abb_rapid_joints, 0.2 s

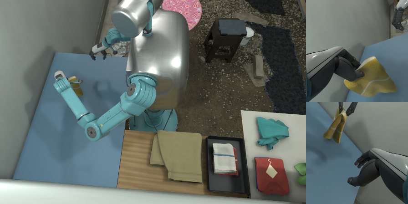R joints -5 24 -17 128 8 -66 18, 396 -191 123, 14 3 -99, 97 21 15, 46, tips 15 16 124, 21 78 125, 4 77 125. L joints 46 25 -51 93 46 -53 1, 540 42 187, 15 -16 -98, -66 71 -22, 5, tips 16 -29 125, 22 -49 125, 5 -49 126. Torso joints 372. Base. Camera -14 579 1213, 2 -40 -92, -100 -8 2
T_ROB_R: MoveAbsJ [-5.2,24.2,-16.7,128.1,7.8,-66.1,17.7], vmax, fine, tool0;
T_ROB_R: g_MoveTo 46.2;
T_ROB_R: Set_thumb [15.0,16.2,124.5];
T_ROB_R: Set_index [20.9,77.6,125.1];
T_ROB_R: Set_middle [4.3,77.1,125.2];
T_ROB_L: MoveAbsJ [46.3,24.9,-50.5,93.2,46.1,-53.0,0.8], vmax, fine, tool0;
T_ROB_L: g_MoveTo 5.0;
T_ROB_L: Set_thumb [15.7,-29.2,124.6];
T_ROB_L: Set_index [21.5,-49.3,125.3];
T_ROB_L: Set_middle [5.1,-49.1,126.1];
Set_torso [372.2];
Set_base [0.0,0.0,0.0];

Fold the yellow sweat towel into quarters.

T_ROB_R: Set_thumb [15.0,16.4,124.8];
T_ROB_R: Set_index [20.6,77.4,125.9];
T_ROB_R: Set_middle [4.6,77.4,125.7];
T_ROB_L: MoveAbsJ [48.1,21.6,-50.6,89.0,45.8,-51.2,-0.3], vmax, fine, tool0;
T_ROB_L: g_MoveTo 0.3;
T_ROB_L: Set_thumb [18.6,-62.0,111.5];
T_ROB_L: Set_index [18.4,-28.0,114.2];
T_ROB_L: Set_middle [4.6,-38.0,119.2];
